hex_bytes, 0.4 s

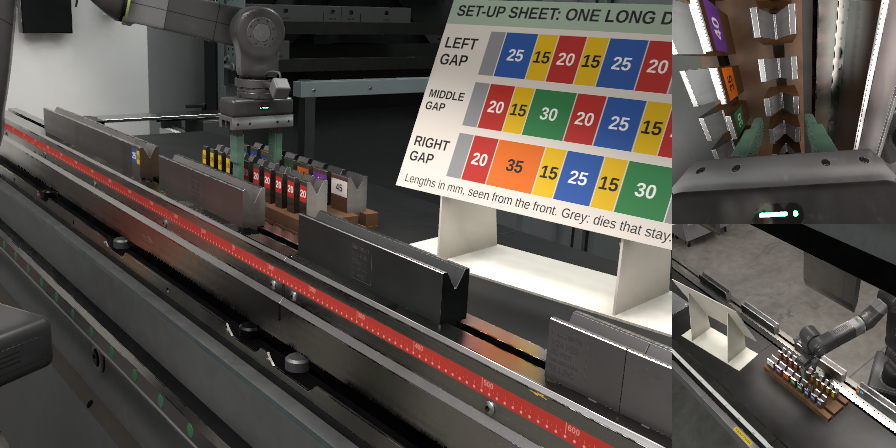R -122 274 1373, 0 100 0, -83 0 -56, 55. Base. Camera 339, 1 25 97, 100 -3 0

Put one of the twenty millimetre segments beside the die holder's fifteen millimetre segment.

7FC8068C6800800800807800800800
